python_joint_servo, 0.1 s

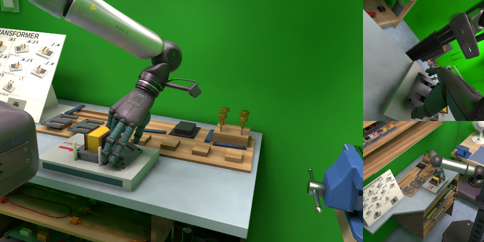R joints -27 80 -60 83 57 99 130, 459 -30 54, 0 28 -96, -100 2 0, 96, tips 14 -4 124, 23 120 117, 4 119 123, -10 40 66, -21 39 59. Torso joints 821. Base. Camera -103 -341 361, 89 29 -34, 33 -94 6
arm.servo_j([-0.474, 1.390, -1.051, 1.445, 0.995, 1.723, 2.264])
arm.gripper.move(0.096)
arm.move_thumb(0.014, -0.004, 0.124)
arm.move_index(0.023, 0.120, 0.117)
arm.move_middle(0.004, 0.119, 0.123)
arm.move_ring(-0.010, 0.040, 0.066)
arm.move_little(-0.021, 0.039, 0.059)
torso.move(0.821)
base.move(0.000, 0.000, 0.000)

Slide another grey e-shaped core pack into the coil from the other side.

arm.servo_j([-0.458, 1.396, -1.066, 1.430, 0.942, 1.695, 2.185])
arm.move_thumb(0.015, -0.005, 0.124)
arm.move_index(0.023, 0.120, 0.118)
arm.move_little(-0.021, 0.039, 0.060)
